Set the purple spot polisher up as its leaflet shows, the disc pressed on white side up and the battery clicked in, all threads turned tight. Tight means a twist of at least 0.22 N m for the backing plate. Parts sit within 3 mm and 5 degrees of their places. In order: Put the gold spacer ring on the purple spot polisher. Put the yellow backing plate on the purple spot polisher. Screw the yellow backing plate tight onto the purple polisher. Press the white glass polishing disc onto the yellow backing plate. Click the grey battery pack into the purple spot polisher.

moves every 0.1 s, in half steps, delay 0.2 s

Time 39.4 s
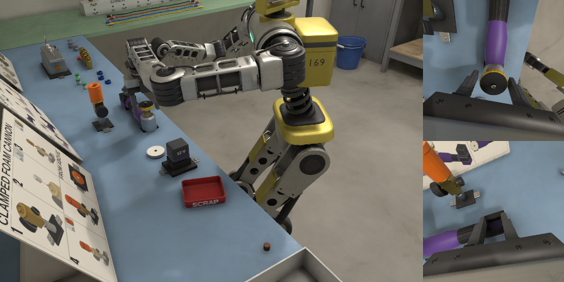C535 R413660565434569470459500591033e506644620 L440656523500600500588500547064e471604458

L498502501500388500500
L498502501500388500500
L498500501500388500500
L500500500500386500500
L500502500500386500500
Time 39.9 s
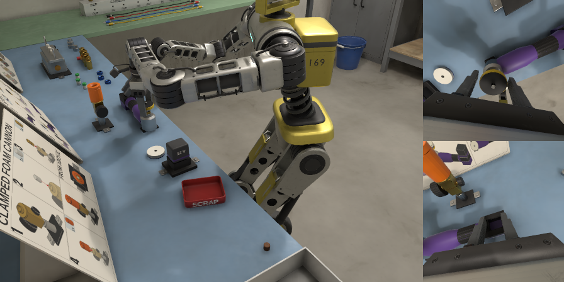C535 R413660565434569470459500591033e506644620 L440656523500600500505500600064e471605458

L498502501500388500500
L498502501502388499500
L498502501502386499500
L497502499500386500500
L498500501500396500500
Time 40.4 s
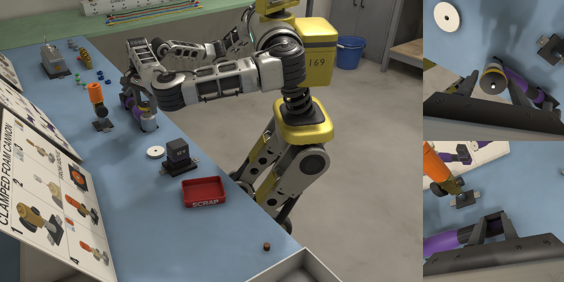C535 R413660565434569470459500591033e506644620 L441656523500600501416499555064e471607458

L498500501500434500500
L500502500499482498460
L498502501499542498460
L498502501500588500460
L498502501500610500490
